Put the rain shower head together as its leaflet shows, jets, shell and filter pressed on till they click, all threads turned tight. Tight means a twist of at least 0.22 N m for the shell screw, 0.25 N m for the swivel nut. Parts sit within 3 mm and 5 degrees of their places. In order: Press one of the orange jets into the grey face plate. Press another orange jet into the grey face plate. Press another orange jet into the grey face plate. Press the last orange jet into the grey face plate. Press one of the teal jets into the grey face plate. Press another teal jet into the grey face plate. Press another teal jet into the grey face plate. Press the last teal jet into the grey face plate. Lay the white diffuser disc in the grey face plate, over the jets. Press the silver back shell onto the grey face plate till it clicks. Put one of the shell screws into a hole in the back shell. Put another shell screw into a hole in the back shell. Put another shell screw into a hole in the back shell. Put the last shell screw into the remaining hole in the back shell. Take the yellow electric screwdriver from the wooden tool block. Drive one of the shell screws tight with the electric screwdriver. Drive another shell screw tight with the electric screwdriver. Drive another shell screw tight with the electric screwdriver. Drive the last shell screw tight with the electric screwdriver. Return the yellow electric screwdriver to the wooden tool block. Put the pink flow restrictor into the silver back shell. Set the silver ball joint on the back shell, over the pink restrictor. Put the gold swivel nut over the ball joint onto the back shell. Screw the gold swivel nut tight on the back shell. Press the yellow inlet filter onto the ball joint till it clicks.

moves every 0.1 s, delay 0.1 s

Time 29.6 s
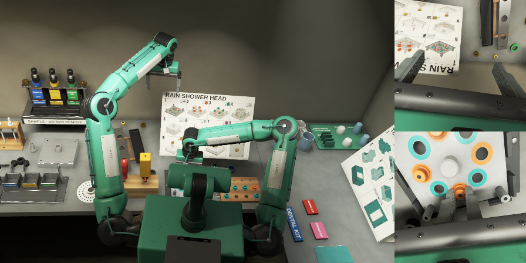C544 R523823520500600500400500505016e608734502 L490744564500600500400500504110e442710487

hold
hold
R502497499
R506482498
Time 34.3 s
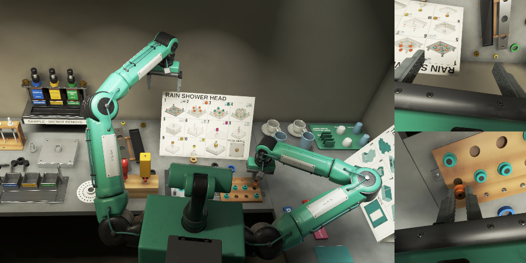C544 R592812507500600501400500505016e669743461 L491743564500600500400500504110e442709487

R446490497e460472535
R445495496e457476535
R444497496e454480534
R445498497e452483532
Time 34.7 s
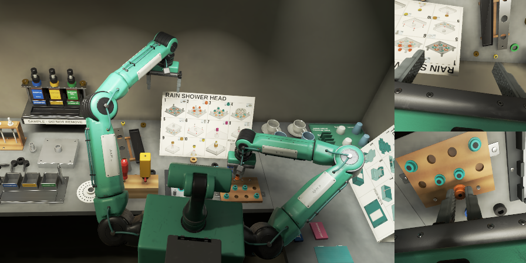C544 R569808507501600500400501505016e651732476 L490744564500600500400500504110e442709487

R445499497e450485530
R445500497e449488528
R444501496e448492525
R445502496e447495522
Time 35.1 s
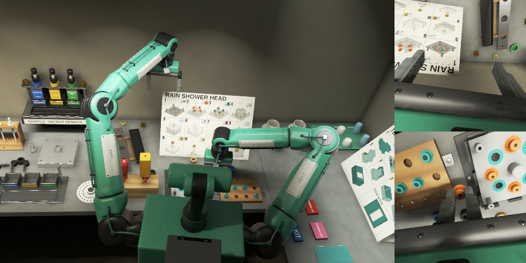C544 R546807507501600500400501505016e629726489 L490744564500600500400500504110e441709487

R446504497e447497520
R447508497e447500518
R449512497500500501500e449504516
R461517497
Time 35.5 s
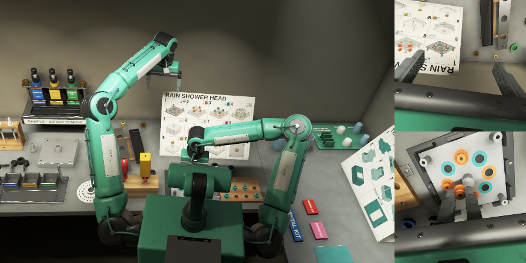C544 R522810507501600500400501505016e606725497 L490744564500600500400500504110e442709487

R476519498
R490512499
hold
hold
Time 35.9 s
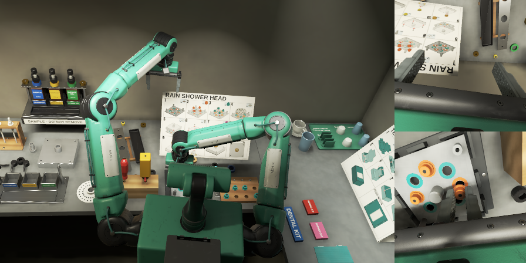C544 R512817507500600500400500505016e599727500 L490744564500600500400500504110e441709487

R501499499
hold
hold
R501500499
R502500499
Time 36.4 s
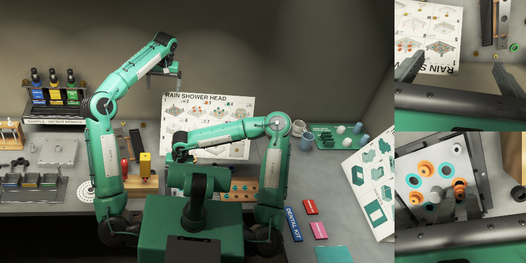C544 R513817507500600500400500505016e599728500 L490744564500600500400500504110e441709487

hold
hold
hold
R500506499
R501512499
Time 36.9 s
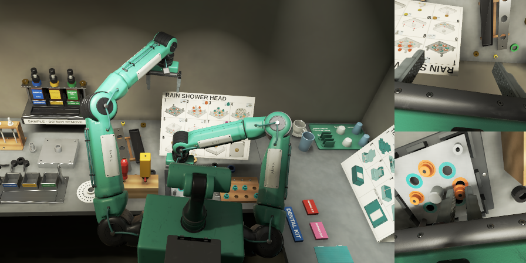C544 R513817507500600500400500505016e599728500 L490744564500600500400500504110e441709487

R501513500
R501510500
R500509499
R500511499e496504503
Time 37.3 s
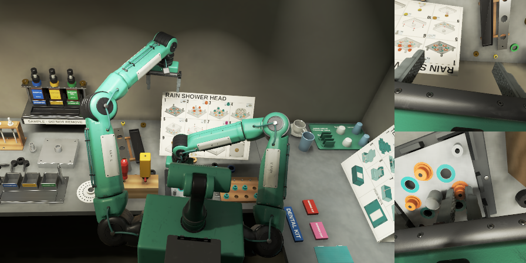C544 R513822507500600500400500505016e598730502 L490743564500600500400500504110e441709487

R500510499
R501513499
hold
hold
